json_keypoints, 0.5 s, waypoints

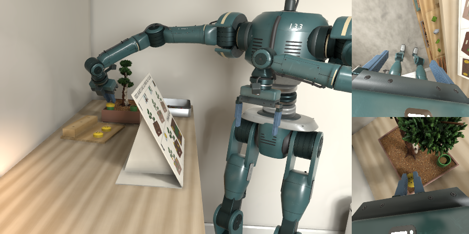R 253 -676 960, -61 -16 -78, -24 97 -1, 16. L 359 62 1019, 0 0 -100, 0 -100 0, 110. Base. Camera 1340 447 1317, -79 -55 -26, -58 81 5
{"right": {"points": [325.6, -656.8, 1053.5, 257.2, -693.4, 960.1, 248.7, -658.2, 959.6]}, "left": {"points": [358.9, 62.1, 1138.9, 359.1, -3.4, 1019.1, 359.2, 126.6, 1018.6]}, "base": [0.0, 0.0, 0.000]}

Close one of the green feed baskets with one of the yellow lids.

{"right": {"points": [337.2, -643.3, 1062.8, 279.7, -699.0, 966.7, 257.9, -632.3, 966.8]}, "left": {"points": [360.5, 58.6, 1139.2, 360.5, -6.4, 1019.2, 360.5, 123.6, 1019.2]}}
